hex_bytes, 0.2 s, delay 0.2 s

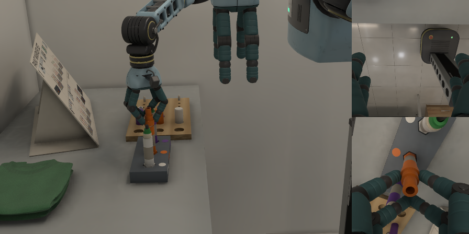R -94 433 1115, 1 100 0, -91 0 -41, 19, tips 19 -18 130, 19 17 130, -19 5 126, -19 -5 126. L 79 183 685, 0 100 0, 2 0 100, 112, tips 19 66 131, 19 -66 131, -19 -66 131, -19 66 131. Base. Camera 560, -2 37 93, 100 4 0

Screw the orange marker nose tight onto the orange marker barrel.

81079B8058047E9CDEF75800800800800800800800800800800800800800800800800800800000800800800800800800800800800800800800800800800
